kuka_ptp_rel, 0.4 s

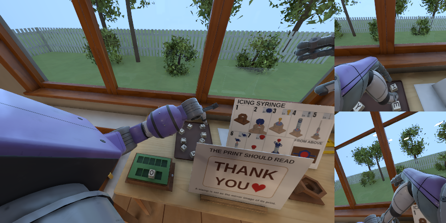R joints 72 39 -22 118 -93 64 -127, 427 -34 492, -11 84 -52, 89 32 33, 96, tips 15 -12 123, 21 106 124, 4 106 125, -13 107 122. L joints 44 30 -34 105 13 -77 89, 564 153 129, 32 -41 -85, -76 -65 3, 19, tips 16 -23 124, 15 -71 126, 6 -43 74, -10 -40 66. Torso joints 515. Base. Camera 98 51 560, 60 46 -65, 61 -79 0

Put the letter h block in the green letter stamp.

R: PTP_REL {A1 -0.14, A2 0.02, A3 -0.01, A4 0.03, A5 -0.01, A6 -0.04, A7 -0.03}
L: PTP_REL {A1 -0.02, A2 -3.44, A3 -2.36, A4 -8.91, A5 -7.53, A6 2.97, A7 5.46}
L: GRIP(19.3)
